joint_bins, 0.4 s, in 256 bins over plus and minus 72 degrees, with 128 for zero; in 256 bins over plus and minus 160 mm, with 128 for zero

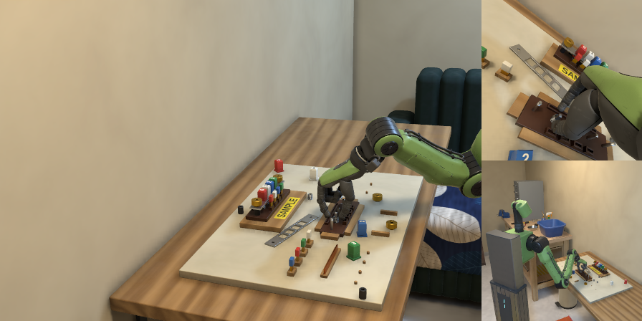R joints 6 24 120 -96 39, 473 -315 870, -1 -3 -100, 81 -58 1, 9, tips 15 30 124, 15 64 126, 6 44 71, -10 40 63. Torso joints 688. Base. Camera 892 950 1491, -15 -93 -34, -98 18 -5

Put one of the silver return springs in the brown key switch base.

129 128 129 126 128 45 128 126 128 128 128 127 128 128 130 128 129 129 128 128 128 128
